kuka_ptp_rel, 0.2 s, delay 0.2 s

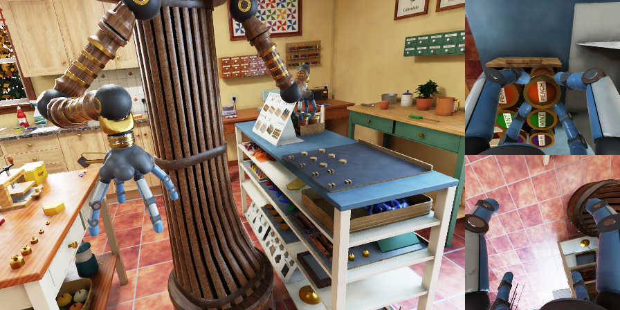R joints -62 -48 69 122 45 -98 -81, 376 -507 154, 0 0 -100, 0 100 0, 195, tips 0 -110 179, 109 0 179, 0 109 179, -109 0 179. L joints 49 26 64 95 -25 -105 -12, 20 796 120, 0 0 -100, 27 -96 0, 69, tips 0 44 179, 44 0 178, 0 -45 179, -44 0 179. Torso joints 642. Base. Camera 1030 -733 505, -71 62 -33, 68 73 -9

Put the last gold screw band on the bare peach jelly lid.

L: GRIP(76.2)
L: SET_thumb({thumb_x 0.0, thumb_y 3.1, thumb_z 0.2})
L: SET_index({index_x 1.0, index_y 0.0, index_z 0.1})
L: SET_middle({middle_x 0.0, middle_y -1.0, middle_z 0.1})
L: SET_ring({ring_x -1.3, ring_y 0.0, ring_z 0.1})
